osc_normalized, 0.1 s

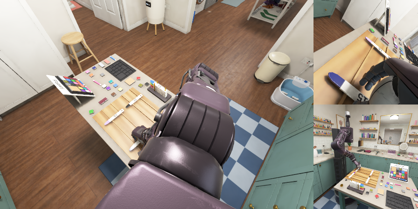R 269 -249 28, 4 4 -100, 96 -29 3, 26, tips 13 20 104, 20 59 106, 5 59 105, -8 34 56, -18 33 50. Base. Head -64 56. Camera 82 -66 707, 24 -50 -83, -90 -44 0

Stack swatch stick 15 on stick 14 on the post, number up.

[0.000, 0.000, -0.022, 0.000, 0.000, 0.008, 0.35, 0.000, 0.000, 0.000, 0.000, 0.000, 0.000, 0.000, 0.000, 0.000, 0.000, 0.000, 0.000, 0.000, 0.000, 0.000, 0.000, 0.000, 0.000, 0.000, 0.000]
